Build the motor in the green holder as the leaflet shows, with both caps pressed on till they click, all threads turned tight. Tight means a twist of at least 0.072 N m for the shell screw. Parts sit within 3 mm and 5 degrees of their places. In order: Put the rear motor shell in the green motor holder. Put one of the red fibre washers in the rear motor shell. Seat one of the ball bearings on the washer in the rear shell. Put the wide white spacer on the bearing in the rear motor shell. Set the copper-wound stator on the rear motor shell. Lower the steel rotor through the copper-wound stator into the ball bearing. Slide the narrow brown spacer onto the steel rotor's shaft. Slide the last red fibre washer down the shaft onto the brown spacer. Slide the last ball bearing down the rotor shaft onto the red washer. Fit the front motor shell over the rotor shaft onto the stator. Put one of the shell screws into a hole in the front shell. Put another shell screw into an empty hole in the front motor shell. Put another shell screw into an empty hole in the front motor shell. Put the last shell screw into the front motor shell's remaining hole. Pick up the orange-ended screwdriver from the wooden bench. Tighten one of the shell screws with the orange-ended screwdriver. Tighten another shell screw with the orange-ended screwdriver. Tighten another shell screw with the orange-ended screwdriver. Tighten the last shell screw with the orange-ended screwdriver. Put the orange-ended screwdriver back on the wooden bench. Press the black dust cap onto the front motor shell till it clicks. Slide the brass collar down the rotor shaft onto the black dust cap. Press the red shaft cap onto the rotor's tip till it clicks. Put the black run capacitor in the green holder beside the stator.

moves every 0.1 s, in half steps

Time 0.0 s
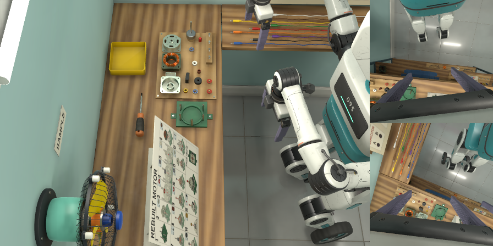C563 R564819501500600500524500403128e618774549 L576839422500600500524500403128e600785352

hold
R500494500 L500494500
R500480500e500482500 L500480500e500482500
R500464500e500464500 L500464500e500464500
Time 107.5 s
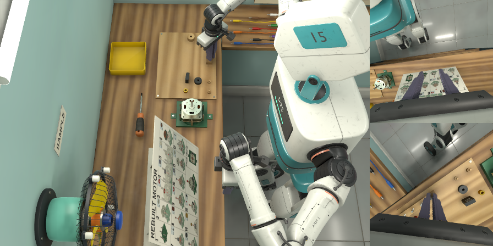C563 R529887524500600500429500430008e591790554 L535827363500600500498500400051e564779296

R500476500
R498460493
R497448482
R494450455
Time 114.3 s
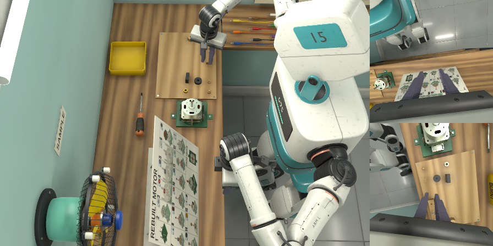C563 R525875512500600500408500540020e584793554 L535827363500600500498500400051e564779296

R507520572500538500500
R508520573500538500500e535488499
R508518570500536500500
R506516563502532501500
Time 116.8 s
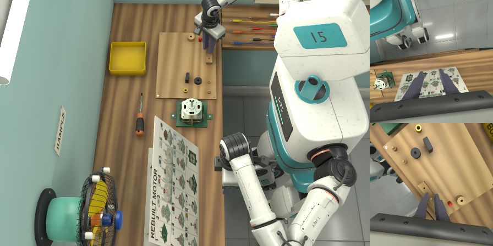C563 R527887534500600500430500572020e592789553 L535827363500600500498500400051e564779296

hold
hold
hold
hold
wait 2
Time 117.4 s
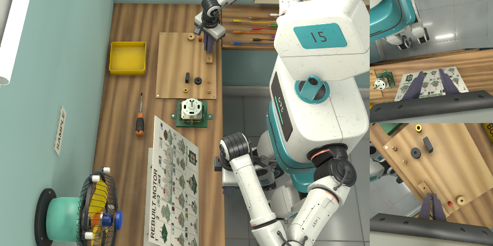C563 R527887534500600500430500572008e592789553 L535827363500600500498500400051e564779296

R500490500
R498476499
R498458493
R496446483
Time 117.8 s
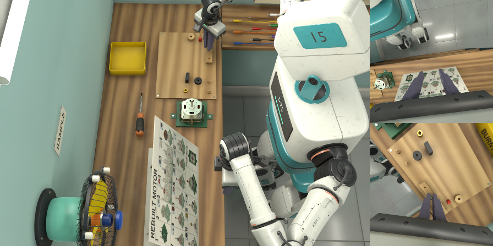C563 R527881533500600500430500572008e594788553 L535827363500600500498500400051e564779296

R487448460
R478456436
R473464416
R469466404
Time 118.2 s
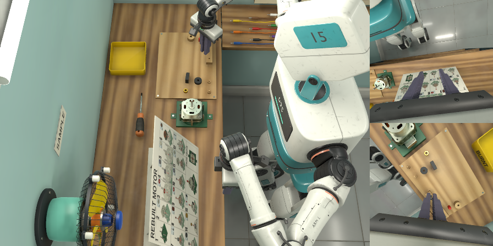C563 R522871518500600500430500572008e589791554 L535827363500600500498500400051e564779296

R467468403
R467470403
R469470402
R467468403
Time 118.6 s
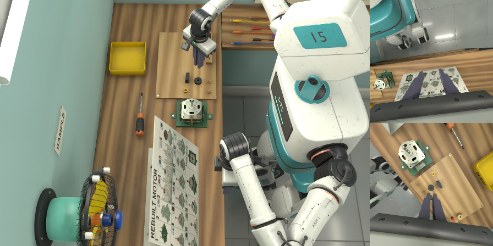C563 R515864497500600500430500572008e570800551 L535827363500600500498500400051e564779296

R467468403e398534459
R467468403e400520453
R469470402e401518441
R469470402e406514435
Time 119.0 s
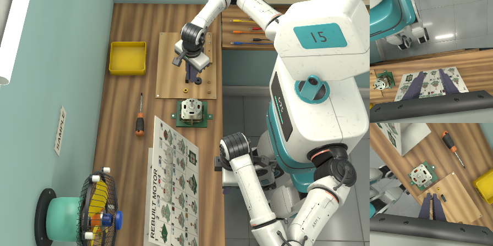C563 R508857475500600500430500572008e548806540 L535826363500600500498500400051e564779296

R469478402
R469488404e424494429
R471512411e440496435
R476536424e456510444
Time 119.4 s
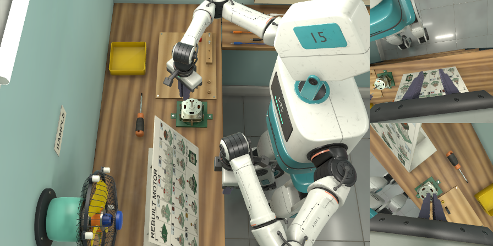C563 R502857455501600501430500572008e530806524 L535826362500600500498500400051e564779296

R483558449
R489568470
R495554485
R498532493
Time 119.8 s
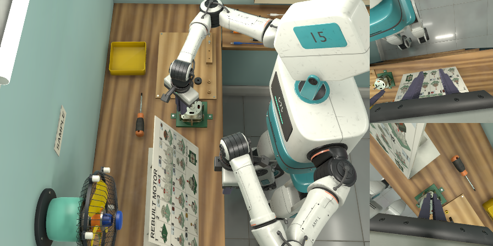C563 R500869449500600500430500572008e527811518 L535827363500600500498500400051e564779296

R500514500
hold
hold
hold
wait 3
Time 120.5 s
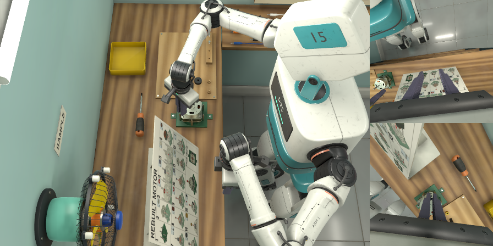C563 R500870449500600500430500572008e527812518 L535827363500600500498500400051e564779296

R500512500
R500522500
R500526500
R500526500
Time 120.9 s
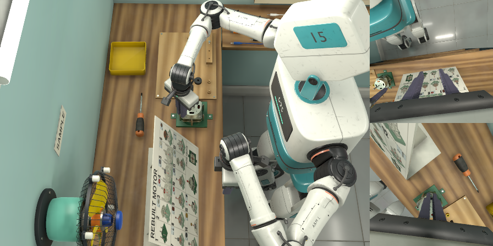C563 R500875449500600500430500572008e528814518 L535827363500600500498500400051e564779296

R500526500
R500526500
R500522500
R500516500
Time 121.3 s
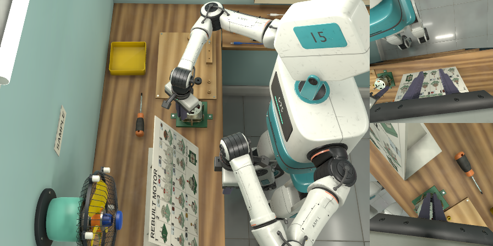C563 R500880449500600500430500572008e528816518 L535827363500600500498500400051e564779296

R500510500
hold
R500500500
hold
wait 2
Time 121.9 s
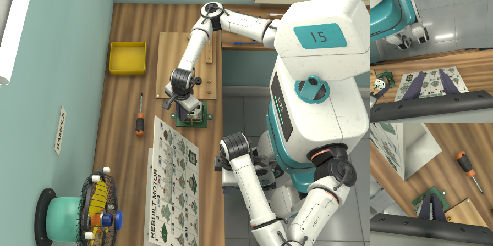C563 R500881449500600500430500572008e528817518 L535827363500600500498500400051e564779296

R500500500500500500510
R500500500500500500506
hold
hold
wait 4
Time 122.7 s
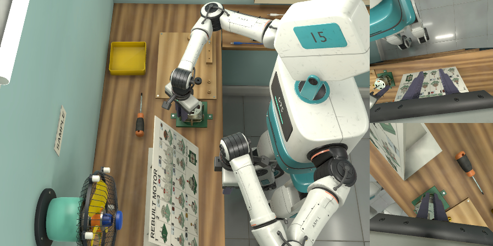C563 R500881449500600500430500572014e528817518 L535827363500600500498500400051e564779296

R500488500
R500474500
R500454503
R502438507500500500506
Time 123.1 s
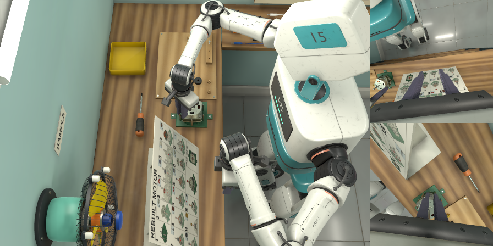C563 R500873449500600500430500572014e528814519 L535827362500600500498500400051e564779296

R506432521
R513436540
R522458566
R528482587
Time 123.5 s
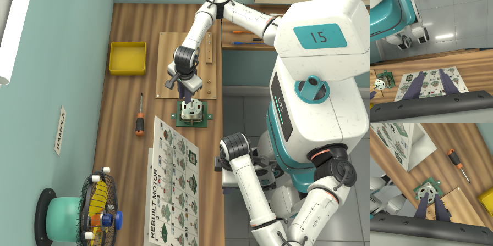C563 R503862460500600500430500572020e532809526 L535827362500600500498500400051e564779296

R531502598
R533514602
R533520602
R533524602
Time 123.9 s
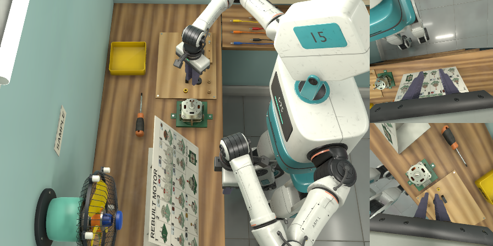C563 R510865483500600500430500572020e551806542 L535827363500600500498500400051e564779296

R532526601
R532526601
R532526601
R532526601
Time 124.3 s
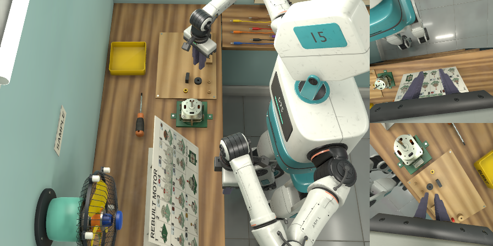C563 R517871505500600500430500572020e573799552 L535827363500600500498500400051e564779296

R530526603
R530524603e579468507
R533524602e568474501
R532524601
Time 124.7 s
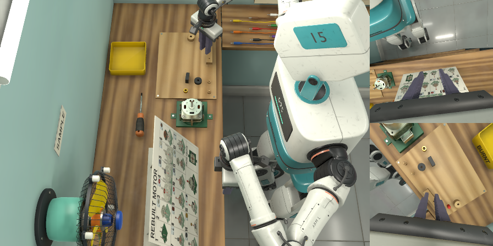C563 R524876527500600500430500572020e590791554 L535826363500600500498500400051e564779296

R530524597
R529524589
R522518569
R513510543
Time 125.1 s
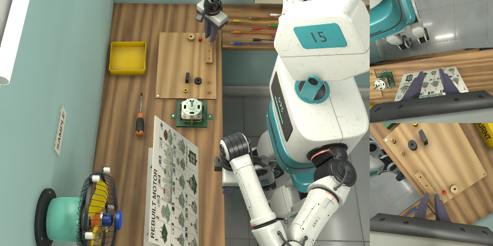C563 R529881545500600499430500572020e599787553 L535827363500600500498500400051e564779296

R507504519
hold
hold
hold
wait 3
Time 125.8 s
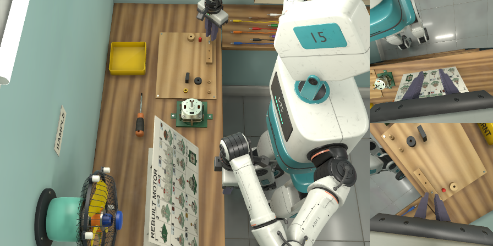C563 R530881546500600500430500572020e600786553 L535827363500600500498500400051e564779296

R499508502
R499518502
R499524502
R500526500
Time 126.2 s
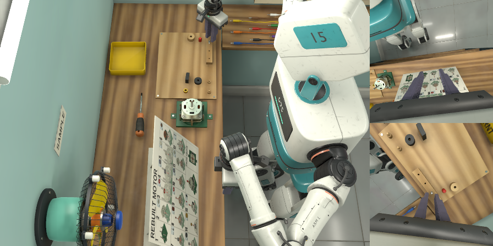C563 R530884546500600500430500572020e598787553 L535827363500600500498500400051e564779296

R500520500
R500514500
hold
R500502500
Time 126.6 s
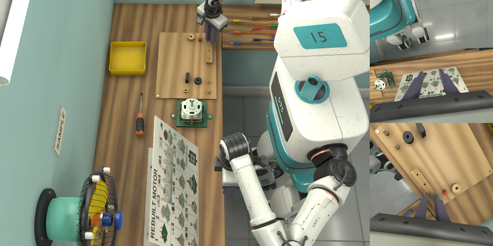C563 R530887546500600500430500572020e597787553 L535827363500600500498500400051e564779296

hold
hold
R500500500500500500480
hold
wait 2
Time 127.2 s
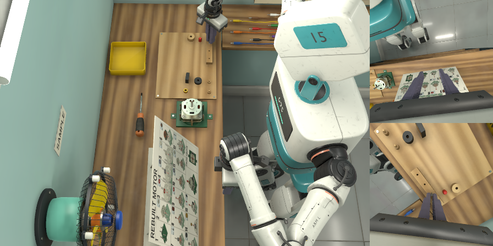C563 R530887546500600500430500572008e597787553 L535827363500600500498500400051e564779296

hold
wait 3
R500488500
R500476500
R499460492e517500499
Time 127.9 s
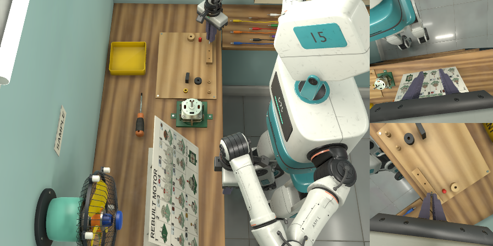C563 R530885546500600500430500572008e598787553 L535827363500600500498500400051e564779296

R497448479
R494452452
R490466426
R487476405
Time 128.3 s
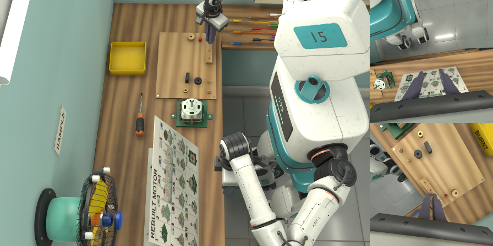C563 R528874534500600500430500572008e599787553 L535827362500600500498500400051e564779296

R485482395
R485484392
R486484390
R486482390
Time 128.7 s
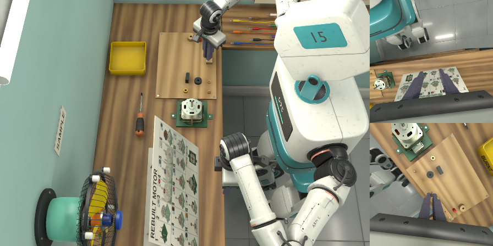C563 R525871510500600501430500572008e587792554 L535827363500600500498500400051e564779296

R485482392
R485484392
R485484389
R483484391e389540460
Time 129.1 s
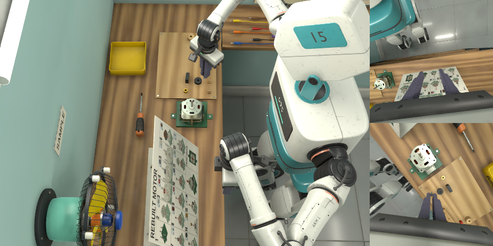C563 R522867489500600500430500572008e566802550 L535827363500600500498500400051e564779296

R485488395e393532450
R488502413
R492516435
R497522463
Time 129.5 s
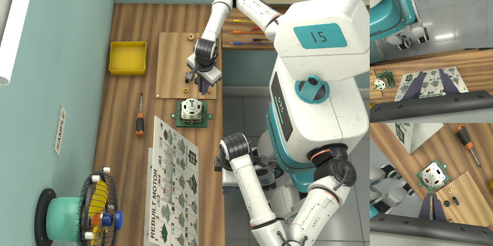C563 R520867470500600500430500572008e547808539 L535827362500600500498500400051e564779296

R499520486
R500512497
hold
hold
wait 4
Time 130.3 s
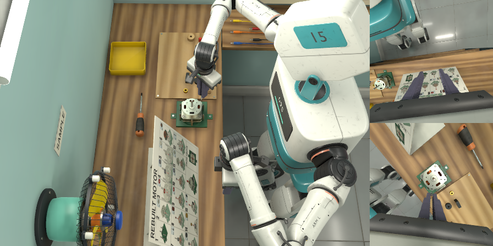C563 R520870468500600500430500572008e546810538 L535827363500600500498500400051e564779296

R495508496
R492516493
R492522493
R495522496
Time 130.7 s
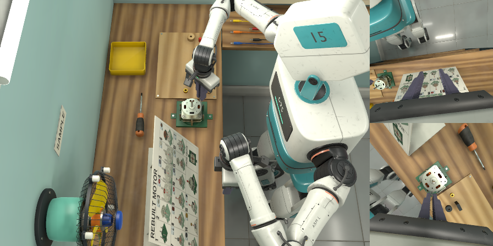C563 R518874467500600500430500572008e545811537 L535827362500600500498500400051e564779296

R498520499
R498518499
R500520500
R500522500
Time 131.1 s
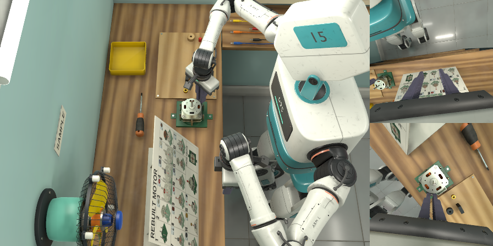C563 R518878467500600500430500572008e545813537 L535827362500600500498500400051e564779296

R500518500
R500512500
R500506500
hold
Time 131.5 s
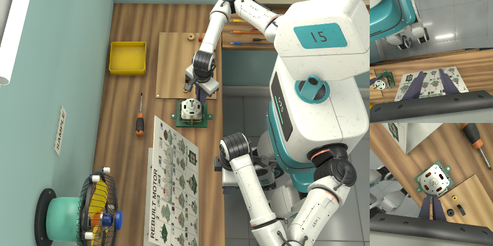C563 R518881467500600500430500572008e545814537 L535827363500600500498500400051e564779296

hold
R500500500500500500510
R500500500500500500506
hold
hold
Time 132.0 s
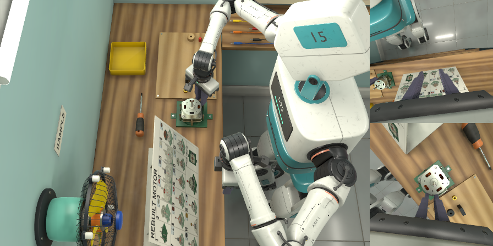C563 R518881467500600500430500572014e545814537 L535827363500600500498500400051e564779296

hold
hold
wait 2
R500490500
R500476500
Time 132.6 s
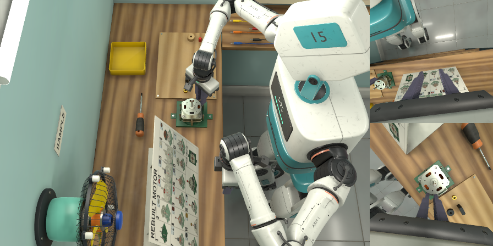C563 R518879467500600500430500572014e545814537 L535827363500600500498500400051e564779296

R500458503500498500500
R501448508500496500506
R503458524500488500500
R506476542501478498500
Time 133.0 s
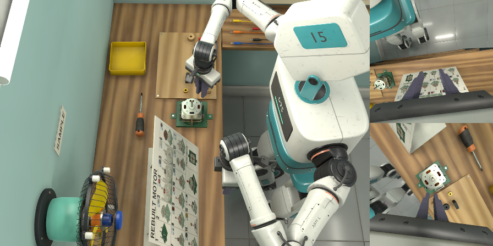C563 R519870471500600500426500567014e547810539 L535827362500600500498500400051e564779296

R506494561501470498500
R507504569500464500500
R510510574500462500500
R510512574500462500500
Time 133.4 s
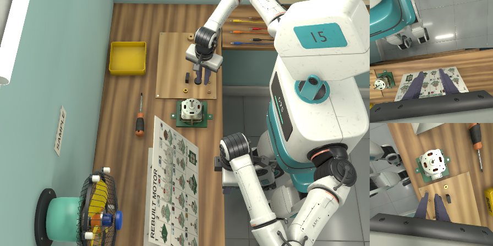C563 R520871486500600500411500545020e560805547 L535827363500600500498500400051e564779296

R508512573500462500500
R508510573500462500500
R507510575500462500500
R507510575501462498500
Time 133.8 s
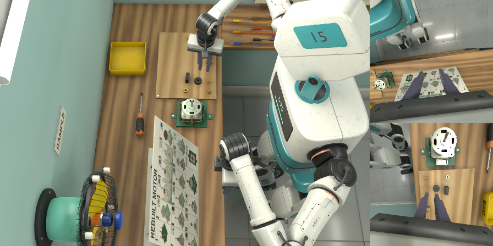C563 R522873502500600500402500518020e575798552 L535827363500600500498500400051e564779296

R507510575501462498500
R508512573500462500500
R508510573502462501500e551480505
R508510573502462501500e544486501
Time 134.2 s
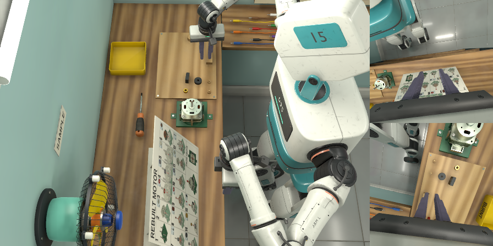C563 R523875518500600500401500489020e586792554 L535827362500600500498500400051e564779296

R507510575500462500500
R510510574500462500500
R508510573500462500500
R508510573501462498500
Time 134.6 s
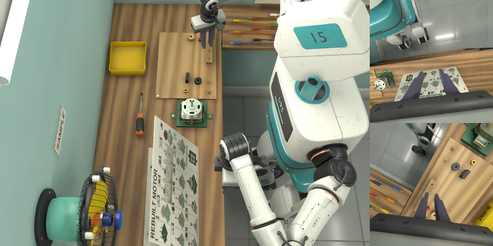C563 R525878534500600499408500462020e594789553 L535826363500600500498500400051e564779296

R507510575503462500500
R507510575502462501500
R508510570500462500500
R508510565500466500500
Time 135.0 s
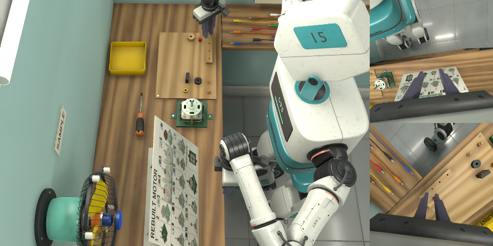C563 R527880550500600500422500438020e597787553 L535827363500600500498500400051e564779296

R505508549500474500500e507506501
R504504532502484501500
R501502514502492501500
hold
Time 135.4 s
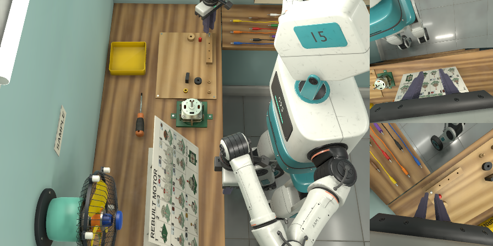C563 R527881556500600500429500430020e598787553 L535827363500600500498500400051e564779296

hold
hold
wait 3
R499508502
R500516503
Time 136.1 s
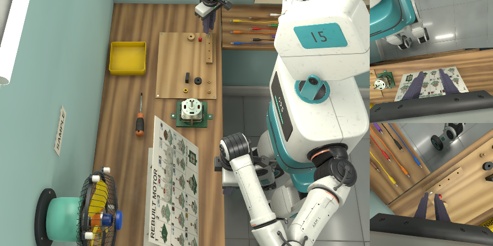C563 R527882556500600500429500430020e598787553 L535827362500600500498500400051e564779296

R500522503
R500524503
R500522500
R500516500
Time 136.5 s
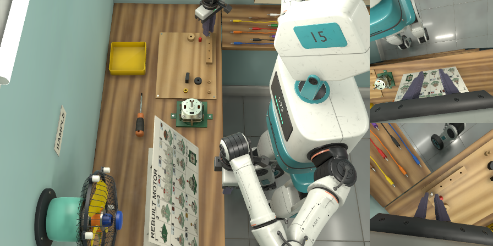C563 R527887557500600500429500430020e596788553 L535827363500600500498500400051e564779296

hold
R500502500
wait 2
R501500498501500498480
hold
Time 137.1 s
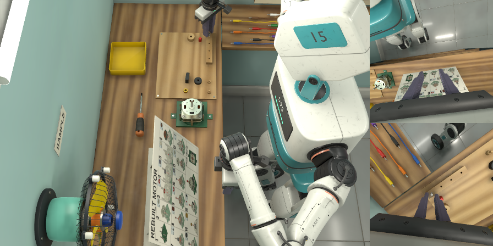C563 R527887557500600500429500430020e595788553 L535827363500600500498500400051e564779296

hold
hold
hold
hold
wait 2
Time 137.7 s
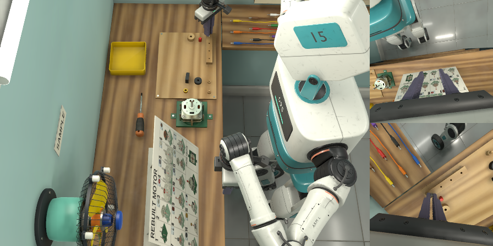C563 R527887556500600501429501430008e595788553 L535827363500600500498500400051e564779296

R500488500
R498474499
R497458492
R493448481
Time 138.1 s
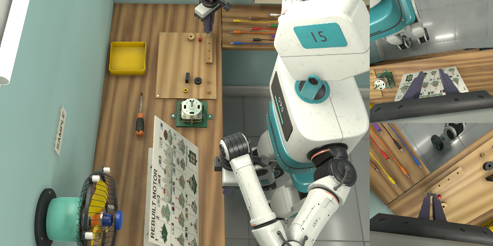C563 R527881555500600501429500430008e597787553 L535827363500600500498500400051e564779296

R485454453
R476468427
R469478407
R465484396
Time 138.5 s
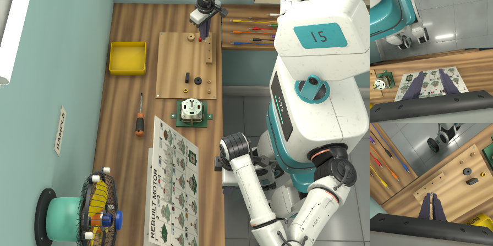C563 R521874538500600501429501430008e594788553 L535827362500600500498500400051e564779296

R465486393
R467486395
R467486395
R464486395
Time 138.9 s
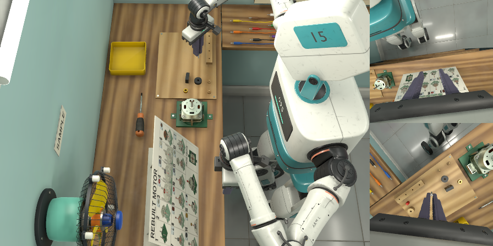C563 R514870515500600501429501430008e580795553 L535827363500600500498500400051e564779296

R464486395
R465484393
R464484395
R465486396e406530456
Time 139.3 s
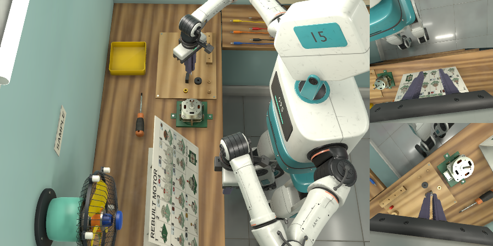C563 R507867495500600501429501430008e560804547 L535827363500600500498500400051e564779296

R465488396e408518450
R467492398e414520444
R472504413
R478516434
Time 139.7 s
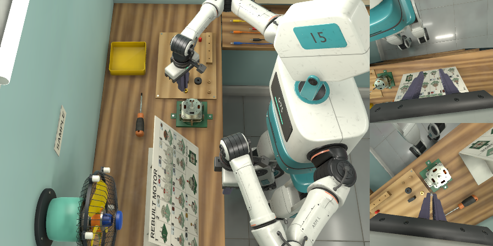C563 R500867472501600501429501430008e541809535 L535827362500600500498500400051e564779296

R487522463
R496520486
R498512499
hold
